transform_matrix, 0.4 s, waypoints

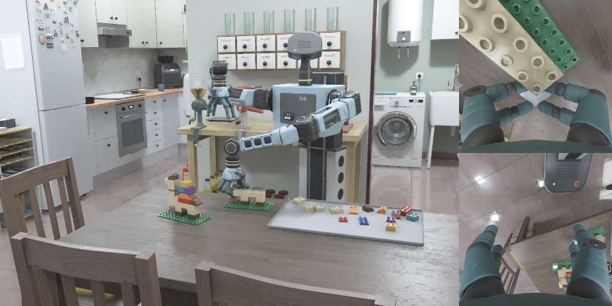R 292 -320 334, 0 0 -100, 0 100 0, 112, tips 19 -66 131, 19 66 131, -19 66 131, -19 -66 131. L 498 -65 22, 1 -1 -100, 94 -35 2, 7, tips 19 12 107, 19 -11 107, -19 -11 107, -19 12 108. Camera 1879 1183 609, -72 -66 -21, -67 74 -2
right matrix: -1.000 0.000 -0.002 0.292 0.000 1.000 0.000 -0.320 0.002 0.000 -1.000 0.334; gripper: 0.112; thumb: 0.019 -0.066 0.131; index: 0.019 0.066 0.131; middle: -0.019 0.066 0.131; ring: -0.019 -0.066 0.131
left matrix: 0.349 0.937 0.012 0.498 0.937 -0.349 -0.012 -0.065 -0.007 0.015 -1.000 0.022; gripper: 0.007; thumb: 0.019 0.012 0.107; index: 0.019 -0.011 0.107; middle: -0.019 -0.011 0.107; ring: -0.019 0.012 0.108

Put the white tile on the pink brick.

right matrix: -1.000 0.000 -0.003 0.292 0.000 1.000 -0.001 -0.320 0.002 -0.001 -1.000 0.333
left matrix: 0.339 0.941 0.000 0.497 0.941 -0.339 -0.010 -0.068 -0.009 0.004 -1.000 0.023; gripper: 0.000; thumb: 0.019 0.000 0.098; index: 0.019 0.007 0.091; middle: -0.019 0.007 0.091; ring: -0.019 -0.007 0.090
